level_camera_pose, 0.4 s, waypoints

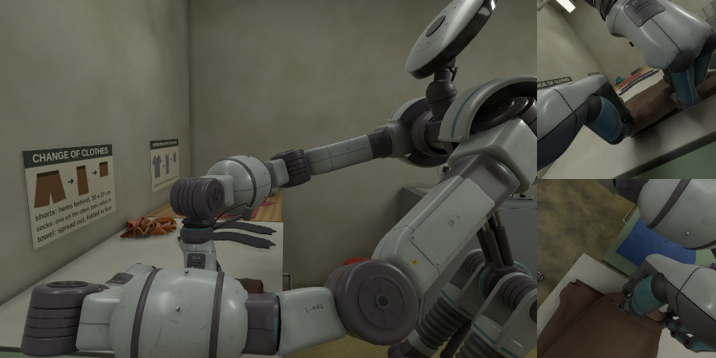R -117 387 583, 2 89 46, -5 46 -89, 0, tips 20 49 152, 31 67 155, 6 69 152. L -248 390 592, 3 85 52, -5 52 -85, 1, tips 21 -36 153, 29 -58 153, 7 -58 153. Base. Camera 1291, 0 16 99, 100 -2 0
R471597396502589546495546411000t500500500i500500500m500500500 L438597398503585552495552415001t500500500i500500500m500500500 B500500500

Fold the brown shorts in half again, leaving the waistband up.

R471602390503587549495549413000t506534484i497475488m501493497 L438602393502586550495550414000t504462486i499520490m500509494
